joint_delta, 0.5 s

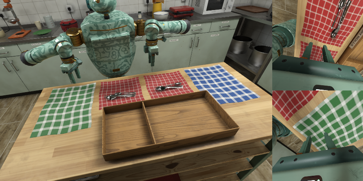R joints 84 63 -57 132 145 -136 58, 394 -267 123, 0 1 -100, 87 -50 -1, 44. L joints 110 52 -81 122 145 -123 23, 430 208 160, 0 0 -100, 100 -3 0, 34. Torso joints 226. Base. Camera 1200 -70 606, -76 16 -63, 26 96 -6

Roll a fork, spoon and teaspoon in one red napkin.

R501500499500501499501500 L500500500501500500500500 B496508469
